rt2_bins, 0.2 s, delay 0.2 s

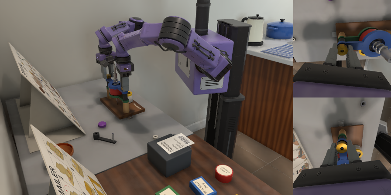R 510 -96 149, 0 1 -100, -88 -48 0, 29. L 435 79 150, 0 -1 -100, 16 -99 1, 27. Base. Camera 489 1142 613, -13 -89 -44, -99 16 -2

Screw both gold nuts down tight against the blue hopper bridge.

0 128 128 128 129 128 42 254 128 128 128 128 128 70 207 128 128 128
